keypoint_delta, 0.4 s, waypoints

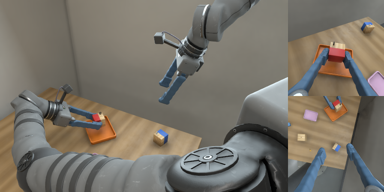R 78 415 611, -34 92 18, 5 -17 98, 60. L -171 614 685, 74 57 36, 43 0 -90, 38. Camera 672, 2 58 81, 100 -3 0

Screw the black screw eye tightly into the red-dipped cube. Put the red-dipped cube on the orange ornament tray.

R500500500499500500499500500 L500513499482500537515500468
